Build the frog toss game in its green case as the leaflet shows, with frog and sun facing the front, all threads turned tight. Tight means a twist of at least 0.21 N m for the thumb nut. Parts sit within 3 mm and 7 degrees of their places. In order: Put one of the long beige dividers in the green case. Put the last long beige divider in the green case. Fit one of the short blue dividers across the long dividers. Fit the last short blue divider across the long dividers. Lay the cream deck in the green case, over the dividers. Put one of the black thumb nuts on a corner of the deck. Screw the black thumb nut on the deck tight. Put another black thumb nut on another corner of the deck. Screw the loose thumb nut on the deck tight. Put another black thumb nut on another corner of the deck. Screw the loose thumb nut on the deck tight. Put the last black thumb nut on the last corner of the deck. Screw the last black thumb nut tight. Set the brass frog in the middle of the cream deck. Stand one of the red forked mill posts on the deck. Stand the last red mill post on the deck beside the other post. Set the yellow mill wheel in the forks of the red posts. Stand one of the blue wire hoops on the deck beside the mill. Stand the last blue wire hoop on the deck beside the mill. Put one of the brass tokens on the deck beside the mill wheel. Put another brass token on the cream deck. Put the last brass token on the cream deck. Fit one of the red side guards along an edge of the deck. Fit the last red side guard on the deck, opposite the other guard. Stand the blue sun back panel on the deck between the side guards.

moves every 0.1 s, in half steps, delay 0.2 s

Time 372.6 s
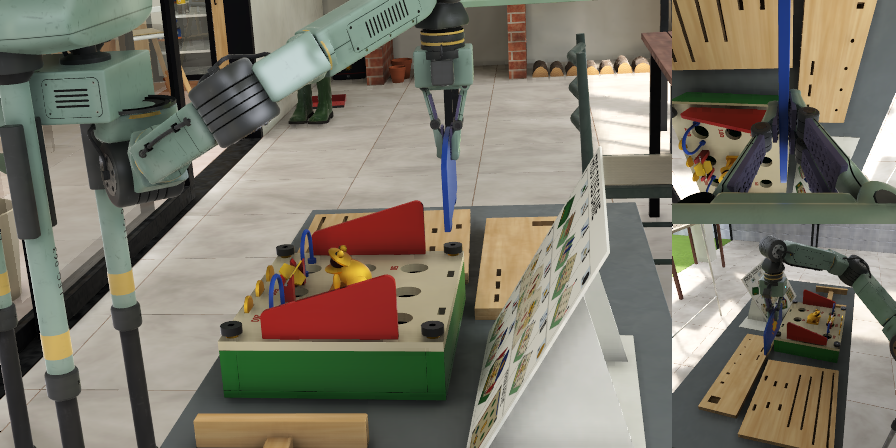C516 R534593656500600500599500485007e460564614

R486468392
R484472388
R484478388
R485492390500502500500
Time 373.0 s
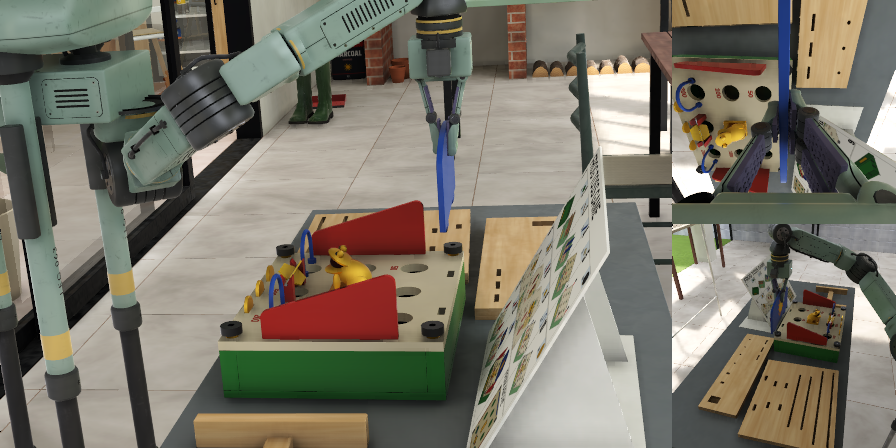C516 R531586632500600500599500484007e452563610

R486512392
R490548416497504499500e466506483
R495578445e464514479
R495580476e473524479
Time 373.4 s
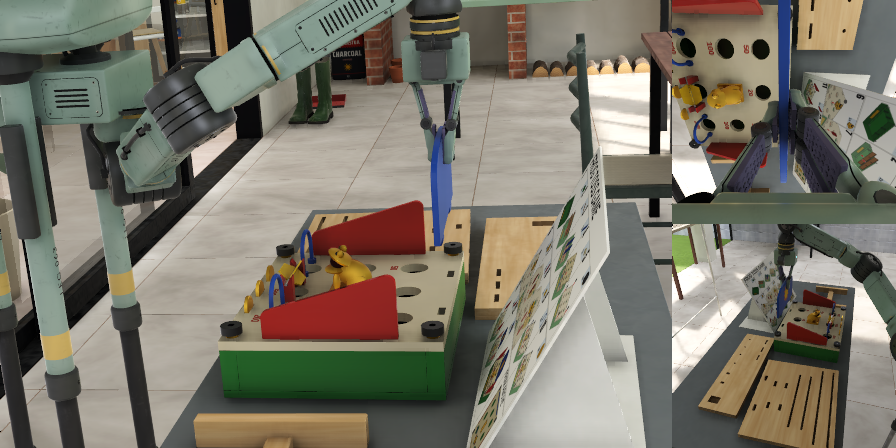C516 R528584609500600501599500483007e447564607

R499562494
R501530502
hold
hold
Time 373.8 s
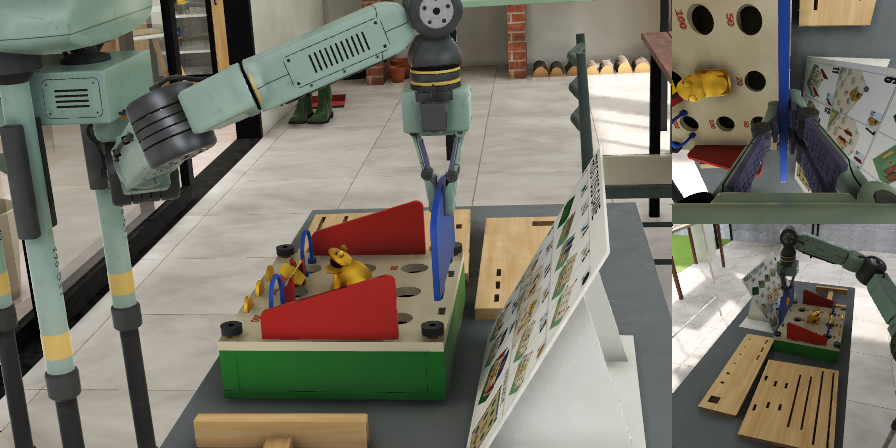C516 R527599602500600500598500482007e441568603

R500498500
R500500500
R498506501
R499514503
R499518503
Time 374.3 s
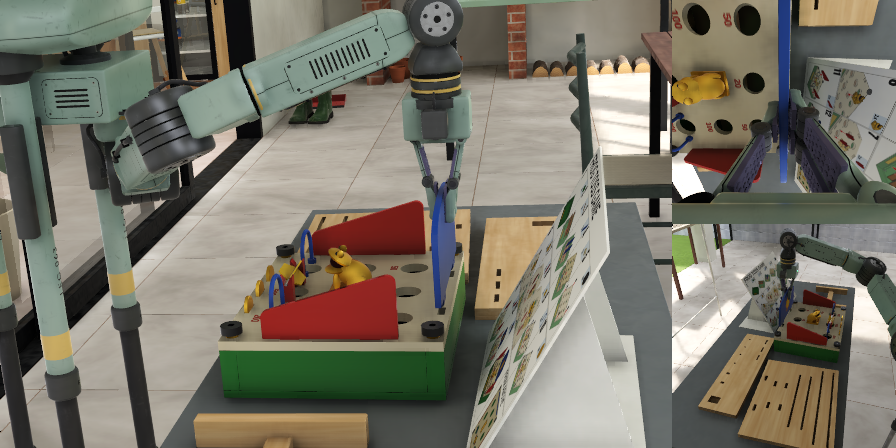C516 R527601602500600500598500482007e441569603

R500516500
R499516498
R500516500
R500510500
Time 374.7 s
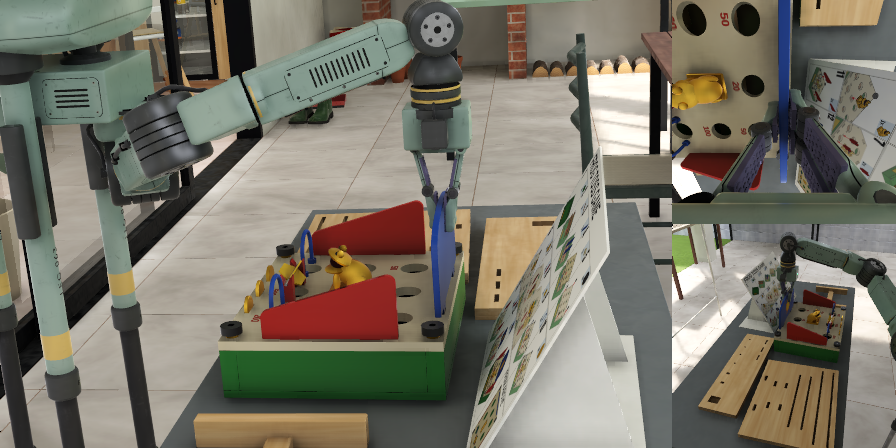C516 R527604602500600500598500482007e440570602

hold
hold
R500502500500500500513
hold
hold
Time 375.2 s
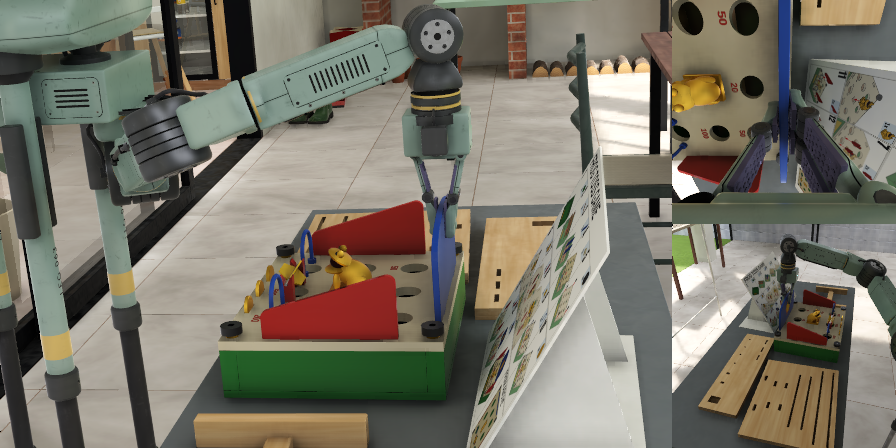C516 R527606602500600500598500482007e440571602

hold
hold
hold
hold
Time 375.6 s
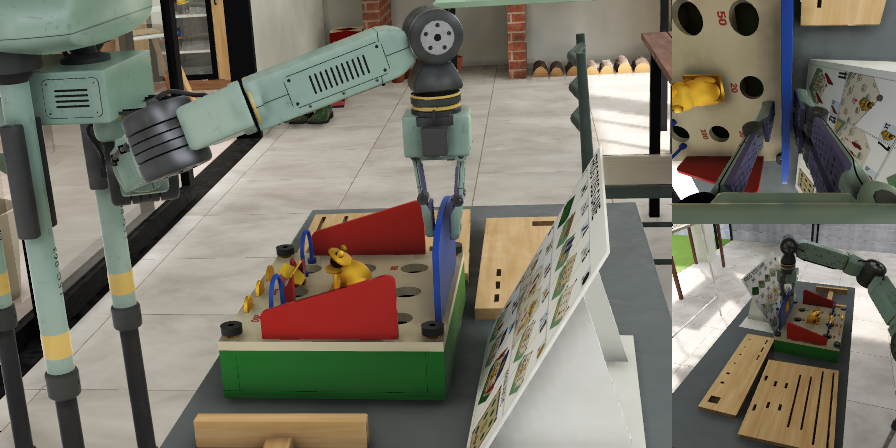C516 R527606602500600500598500482020e440572601

hold
R500476500
R498450501500500500540
R494420505500500500540
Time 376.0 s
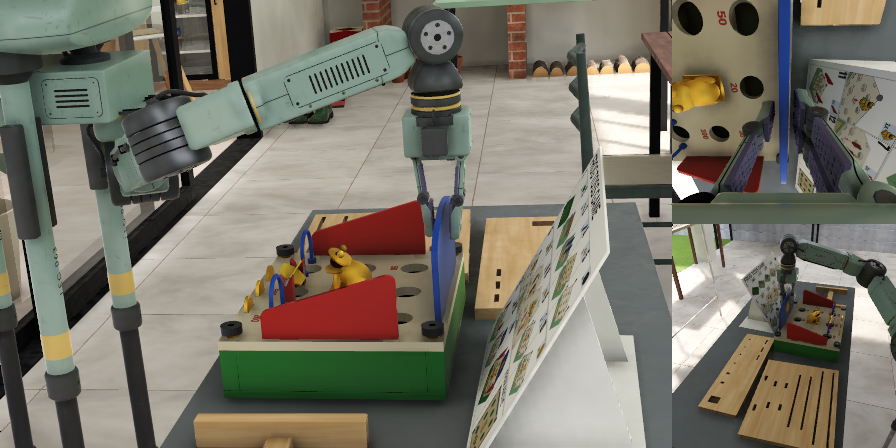C516 R527606602500600500598500482020e440572601

R485406511500500500540
R457422526500500500540
R430448543500500500540
R410468552501500502540
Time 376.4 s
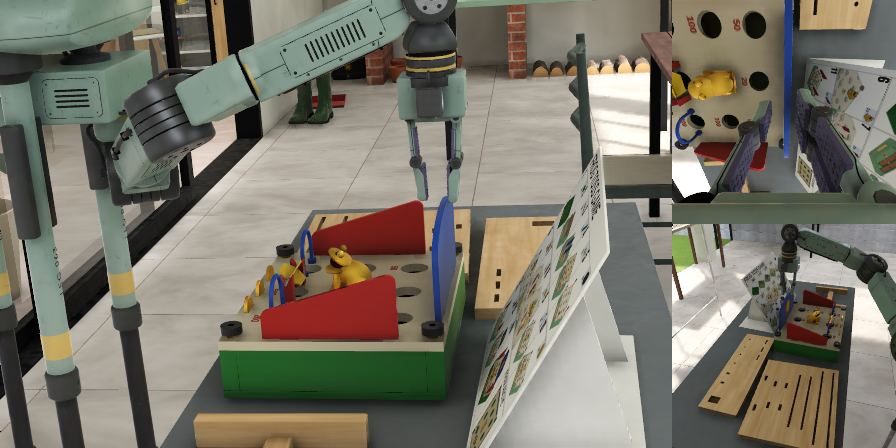C516 R525591603500600500598500482031e441564605

R405480557501500502540
R405488557501500502540
R403492558501500502540e427506490
R401492558501500502540e430512490
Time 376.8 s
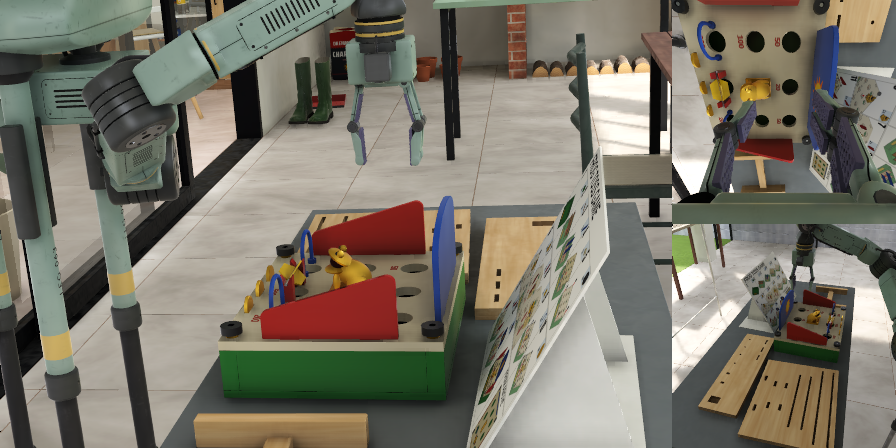C516 R508583613501600499598499482066e427560603

R407492556503500501537e434510495
R424494546e445502501
R446496531
R473500517
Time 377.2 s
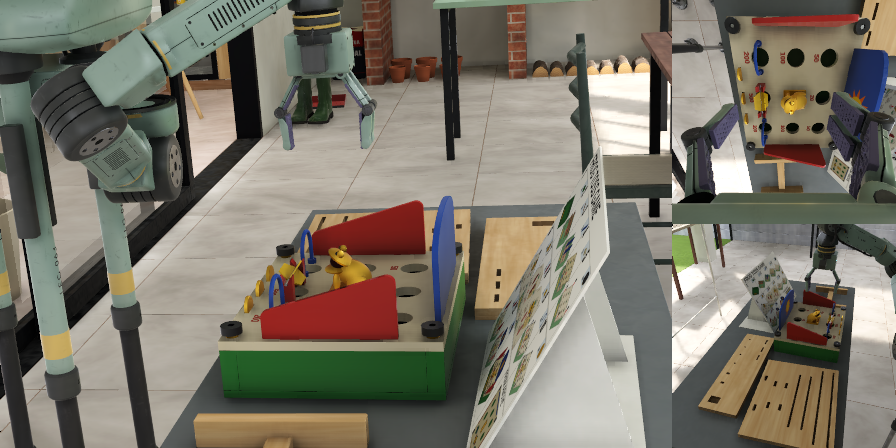C516 R488581625501600499598499482101e411561602

hold
hold
hold
R500500500
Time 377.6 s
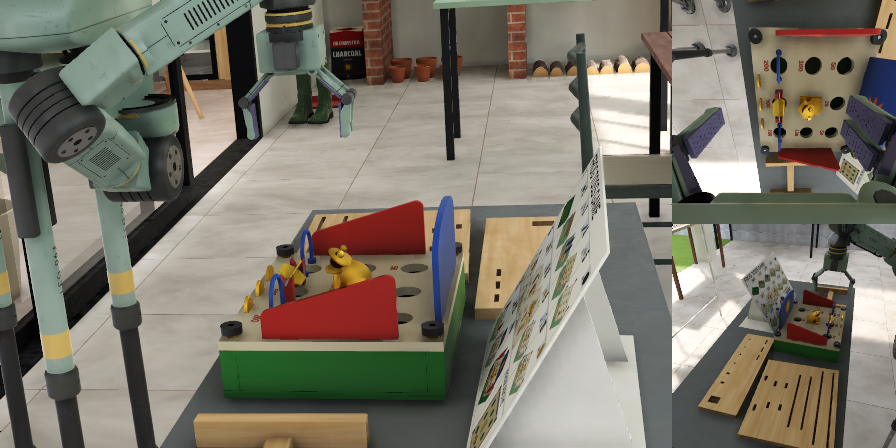C516 R481580630501600500598499482120e406561602

hold
hold
hold
hold
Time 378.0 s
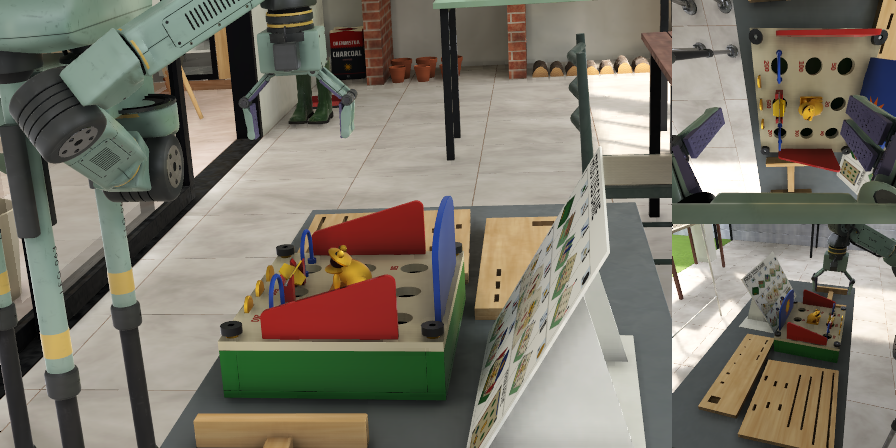C516 R481580629500600500598500482120e406561602

hold
hold
hold
hold
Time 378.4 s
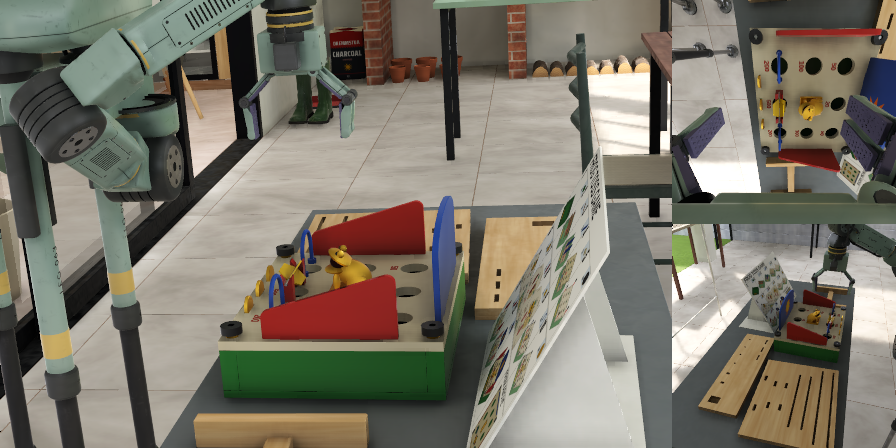C516 R481580629500600500598500482120e406561602

done
